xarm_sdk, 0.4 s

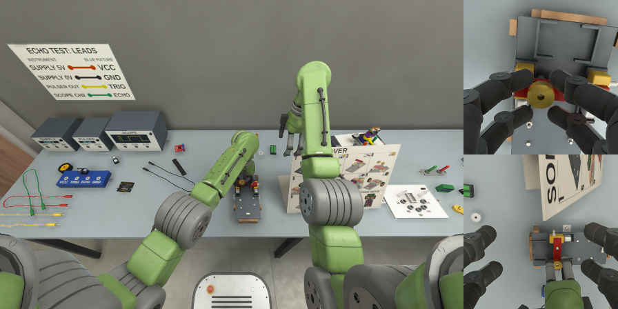R 552 -209 1089, 0 0 -100, -100 -1 0, 74, tips 18 -45 146, 18 45 147, -18 45 147, -18 -45 147. L 512 -46 887, 0 -1 -100, 9 -100 1, 12, tips 19 14 147, 18 -14 147, -18 -14 147, -18 14 147. Base. Head 0 52. Camera 110 -1 1589, 62 0 -79, 0 -100 0
right.set_servo_cartesian([551.8, -209.4, 1088.9, 179.9, -0.2, -89.5])
right.set_gripper_position(500)
right.move_thumb(18.5, -45.2, 146.4)
right.move_index(18.4, 44.9, 147.0)
right.move_middle(-18.4, 45.2, 146.9)
right.move_ring(-18.4, -44.6, 146.9)
left.set_servo_cartesian([512.4, -46.1, 886.6, 179.7, -0.2, 5.2])
left.set_gripper_position(83)
left.move_thumb(18.9, 14.3, 146.9)
left.move_index(18.4, -14.0, 146.8)
left.move_middle(-18.4, -14.5, 146.9)
left.move_ring(-18.4, 14.5, 146.9)
base.move(0.0, 0.0, 0.0)
head.move(0.0, 51.7)

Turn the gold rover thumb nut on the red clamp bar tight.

right.set_servo_cartesian([551.9, -209.3, 1088.9, 179.9, -0.3, -89.5])
right.set_gripper_position(501)
right.move_thumb(18.4, -44.8, 146.4)
right.move_index(18.4, 45.3, 147.0)
right.move_middle(-18.4, 44.9, 146.9)
right.move_ring(-18.4, -45.0, 146.9)
left.set_servo_cartesian([512.3, -46.4, 885.9, 179.8, -0.1, 13.0])
left.set_gripper_position(85)
left.move_thumb(18.9, 13.9, 146.5)
left.move_index(18.4, -13.8, 146.6)
left.move_middle(-18.4, -13.9, 146.6)
left.move_ring(-18.4, 13.7, 146.8)
base.move(0.2, 0.0, 0.0)
